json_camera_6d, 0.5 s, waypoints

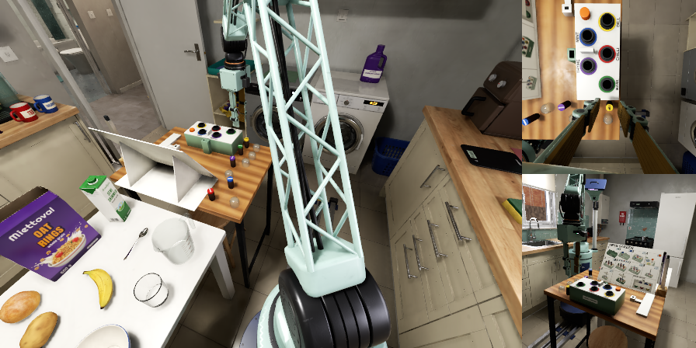R -109 -271 1009, 0 72 69, 47 -61 64, 46. Base. Camera 659, 0 -73 -69
{"arm": {"position": [-0.109, -0.271, 1.009], "rotation": [-0.882, -0.328, 0.338, 0.471, -0.606, 0.641], "gripper": 0.046}, "base": [0.000, 0.000, 0.000]}

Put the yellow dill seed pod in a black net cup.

{"arm": {"position": [-0.079, -0.220, 1.046], "rotation": [-0.937, -0.244, 0.251, 0.350, -0.642, 0.682], "gripper": 0.046}, "base": [0.000, 0.000, 0.000]}
